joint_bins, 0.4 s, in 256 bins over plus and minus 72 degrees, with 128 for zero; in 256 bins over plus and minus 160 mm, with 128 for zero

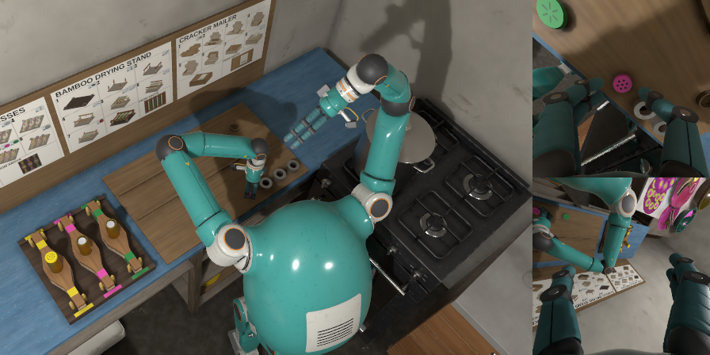R joints 168 53 -50 80 -37 92 154, 182 37 636, 0 67 -75, -64 58 51, 126, tips 0 -75 146, 12 74 147, -12 74 147. L joints 125 46 -93 120 -81 72 70, 371 24 66, -1 1 -100, 89 -46 -1, 48, tips 0 33 145, 12 -32 147, -12 -32 147. Torso joints 401. Base. Camera -459 524 1600, 46 -31 -83, -37 -92 13

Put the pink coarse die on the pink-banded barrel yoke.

128 128 128 128 128 128 128 255 128 128 128 128 128 128 128 128 128 128 128 128 128 127 128 128 97 128 128 128 128 128 128 128 128 128 128 128 128 128
